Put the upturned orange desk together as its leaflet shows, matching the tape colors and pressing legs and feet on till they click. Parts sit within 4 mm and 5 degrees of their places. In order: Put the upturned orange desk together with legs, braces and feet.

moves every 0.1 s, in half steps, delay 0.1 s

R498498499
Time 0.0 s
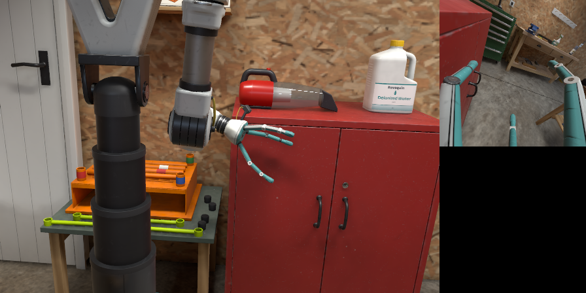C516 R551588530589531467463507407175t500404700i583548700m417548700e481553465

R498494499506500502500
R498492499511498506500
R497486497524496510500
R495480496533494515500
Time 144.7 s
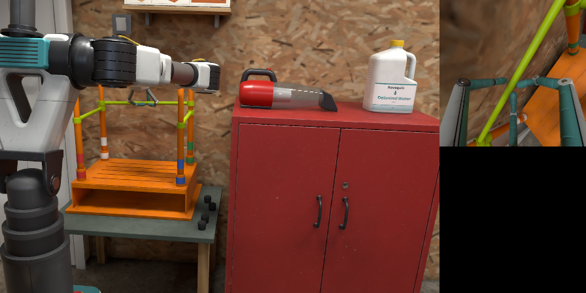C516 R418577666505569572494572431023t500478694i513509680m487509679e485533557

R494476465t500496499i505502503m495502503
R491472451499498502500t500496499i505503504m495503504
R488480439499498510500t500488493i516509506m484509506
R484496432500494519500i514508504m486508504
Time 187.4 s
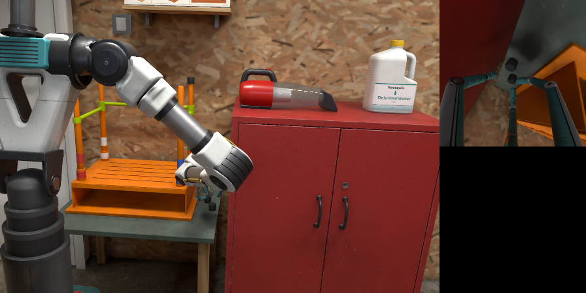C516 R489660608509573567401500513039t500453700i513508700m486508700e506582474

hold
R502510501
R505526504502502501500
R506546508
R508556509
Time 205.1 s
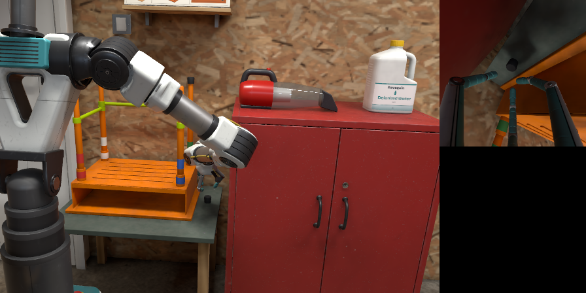C516 R485658625493579561401500488039t500453700i513508700m487508699e510574495

hold
hold
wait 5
R500496500
hold
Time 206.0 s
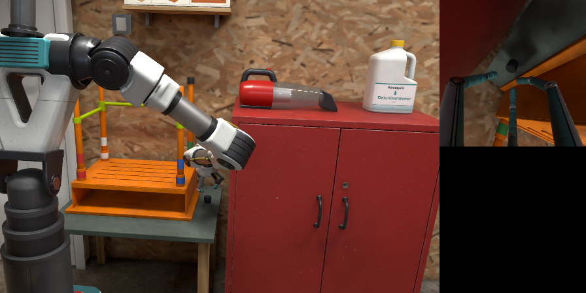C516 R486660626493579561401500489039t500453700i513508700m487508699e509576496

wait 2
R500510500
R499526502503500499500
R498546506
R498558508
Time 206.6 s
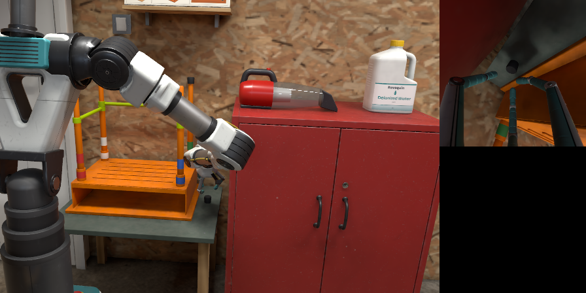C516 R486661626493579561401500489039t500453700i513508700m487508699e508576496

R498556508
R498546506
R499534504
R499524504
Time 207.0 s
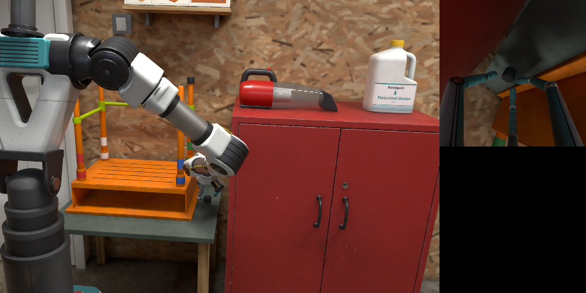C516 R486670628493578562401500488039t500453700i513508700m487508699e504581498

hold
hold
hold
hold
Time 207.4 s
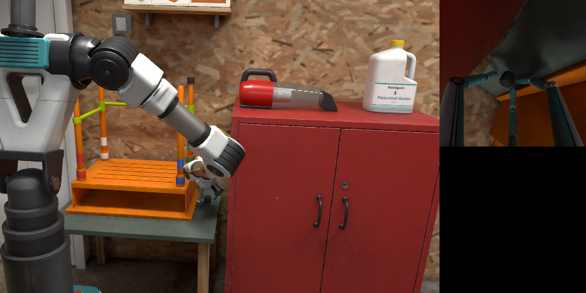C516 R486673628493578562401500488039t500453700i513508700m487508699e502582499

Rt500514500i490494499m513492497
Rt500512502i487492497
Rt500518498
Rt500520496i494497497m507496497
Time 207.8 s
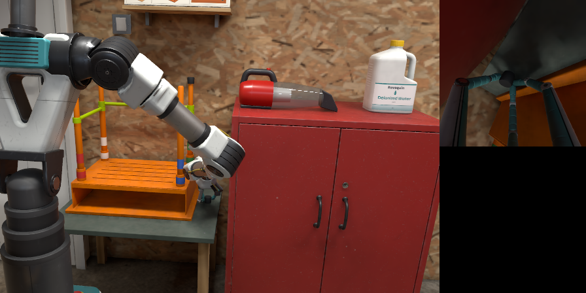C516 R486673629493578562401501489020t500462701i506503699m495503698e502583499

Rt500522495m510493495
Rt500519497i492492495m513488493
R499498497i488486492m514482491
Ri486481491m512479491
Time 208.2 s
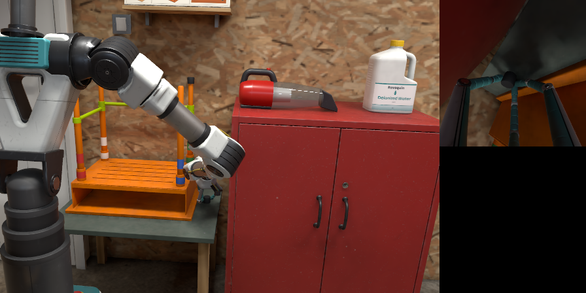C516 R486673629493578562401501489018t500468700i505506698m498506698e502582499

Ri487480491m511477490
hold
hold
R498486499
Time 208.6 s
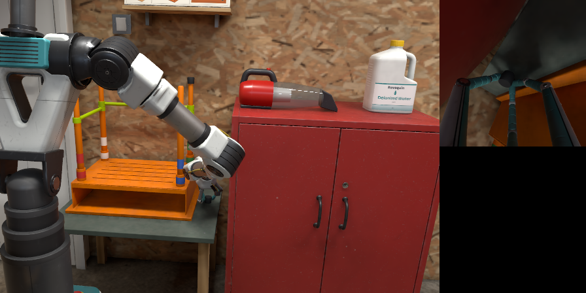C516 R486673628493578562401501489016t500463701i503501697m497500696e502583499

R498472499
R498448499
R498424499
R497400497
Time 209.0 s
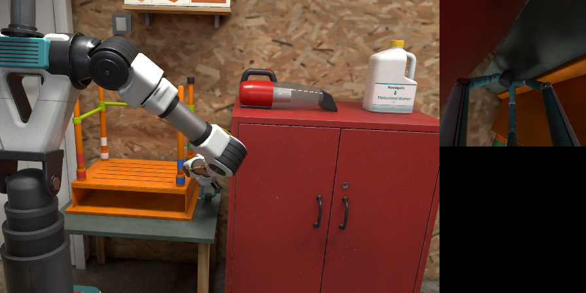C516 R486669628493578562401501489016t500463701i503500697m497500696e503581498

R495378496502498501500
R494362494
R492352493501496503500
R492348493
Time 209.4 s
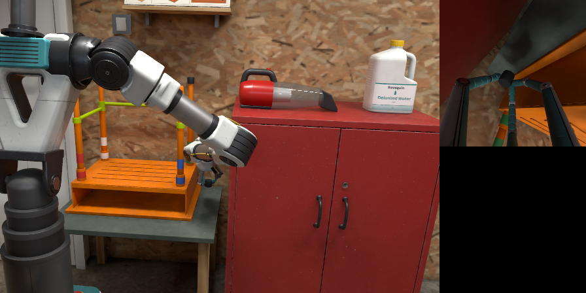C516 R485654628493578562401501488016t500463701i503500697m497500696e510573496

R492346493499496502500
R492346493500496500500
R492344493500494500500
R490346491500492500500
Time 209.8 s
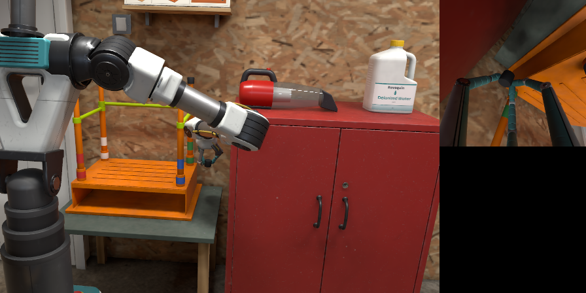C516 R484627627492578563401500487016t500463701i503500697m497500696e518562495

R488346486500490500500
R485348482500488500500
R482350477500484500500
R479350472500480500500
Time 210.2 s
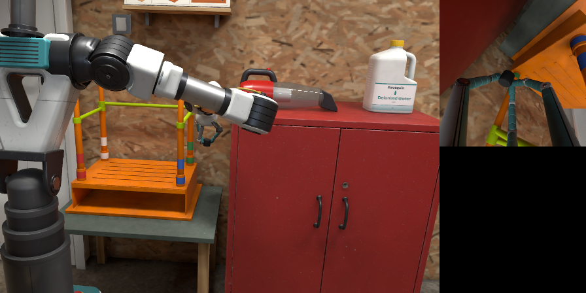C516 R482604626488577563402500482016t500463701i503500697m497500696e523550494

R477352467498476499500
R474352464499474497500
R470354461499472497500
R469354459499470497500
